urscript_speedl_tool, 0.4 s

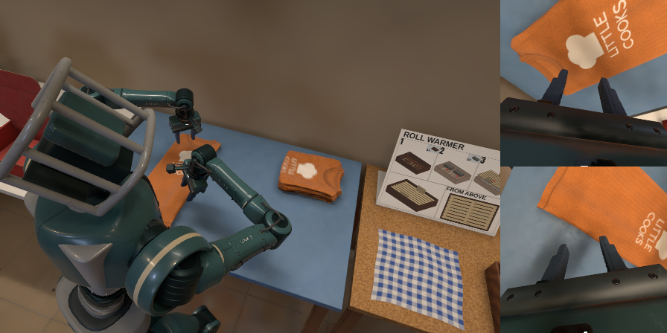R -184 902 723, -35 93 10, -40 -24 88, 50. L -223 894 986, -10 99 12, -89 -4 -45, 51. Base. Camera 1808, 3 73 68, 100 -4 0

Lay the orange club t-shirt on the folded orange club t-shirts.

speedl(in_tool([-0.069, 0.085, 0.007, -0.05, 0.08, 0.66]), a=5) # right
rq_move(138) # right
speedl(in_tool([0.001, 0.124, 0.010, -0.07, 0.02, -0.65]), a=5) # left
rq_move(138) # left
set_base([0.000, 0.000, 0.000])
